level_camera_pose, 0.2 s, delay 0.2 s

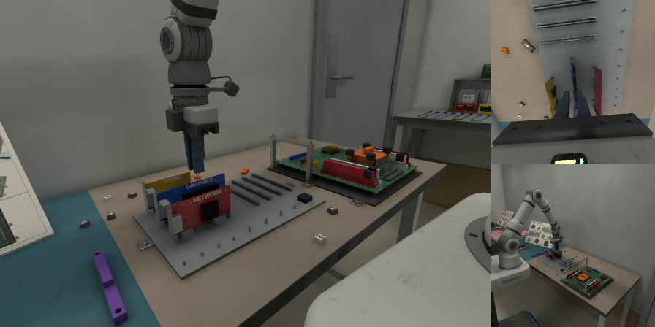R -106 159 476, -4 100 5, 63 6 -77, 13. Base. Camera 268, -1 32 95, 100 3 0
R474540369496600505563506423013 B500500500

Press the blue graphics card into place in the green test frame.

R474540369496600505564506423013
